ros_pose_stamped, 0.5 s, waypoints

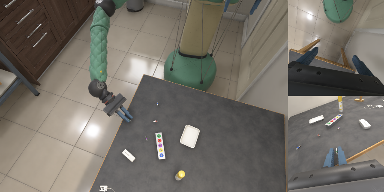R 954 -376 795, 40 78 -48, 89 -45 0, 13. L 440 60 1088, 0 0 -100, 0 100 0, 110. Camera 1307 -224 1627, -51 -10 -86, -19 98 -1
right_pose: {position: {x: 0.9544, y: -0.3756, z: 0.7946}, orientation: {x: -0.734, y: -0.451, z: -0.433, w: 0.265}}
right_gripper: {position: 0.0127}
left_pose: {position: {x: 0.4400, y: 0.0605, z: 1.0885}, orientation: {x: 0.000, y: -1.000, z: -0.001, w: 0.001}}
left_gripper: {position: 0.1100}

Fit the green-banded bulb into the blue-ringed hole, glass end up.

right_pose: {position: {x: 0.9551, y: -0.3757, z: 0.7959}, orientation: {x: -0.734, y: -0.451, z: -0.433, w: 0.266}}
right_gripper: {position: 0.0063}
left_pose: {position: {x: 0.4398, y: 0.0606, z: 1.0885}, orientation: {x: 0.000, y: -1.000, z: -0.001, w: 0.000}}
